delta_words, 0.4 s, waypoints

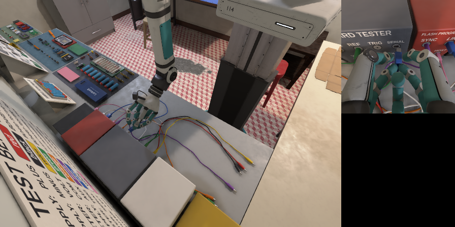R -164 568 368, -54 60 -59, -10 65 75, 23, tips 0 -29 147, 27 -9 146, 5 7 147, 12 -17 93, -8 -3 147. Base. Camera 669, -2 80 60, 100 3 0

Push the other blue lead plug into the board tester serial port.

R tipaway 1 tipleft 1 close 2t500500500i500500500m498498499r500500500l503501498 B500500500
